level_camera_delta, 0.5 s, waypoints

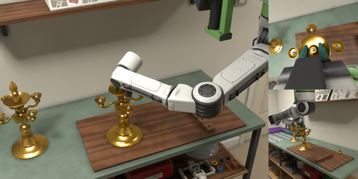R -85 731 1178, -23 78 58, 93 0 36, 37. Base. Camera 1035, -2 54 84, 100 4 0

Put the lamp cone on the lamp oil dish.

R500500500500500500510
